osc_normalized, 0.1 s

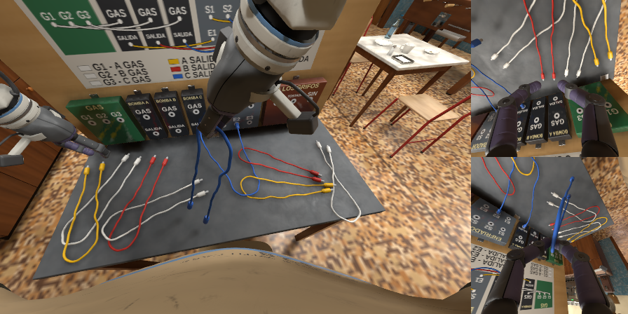R 286 33 385, 29 37 -88, -79 61 0, 0, tips 0 -4 145, 0 5 147. L 338 364 244, 20 -4 -98, 17 99 0, 27, tips 0 22 146, 0 -22 147. Base. Head 0 54. Camera 92 2 568, 58 0 -81, 0 -100 0

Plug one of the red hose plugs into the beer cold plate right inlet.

[-0.076, -0.039, -0.069, -0.082, 0.069, -0.054, 0.99, 0.000, 0.000, 0.000, 0.000, 0.000, 0.000, 0.000, 0.000, 0.000, 0.000, 0.000, 0.000, 0.57, 0.000, 0.000, 0.000, 0.000, 0.000, 0.000, 0.000, 0.000, 0.000, 0.000, 0.000]
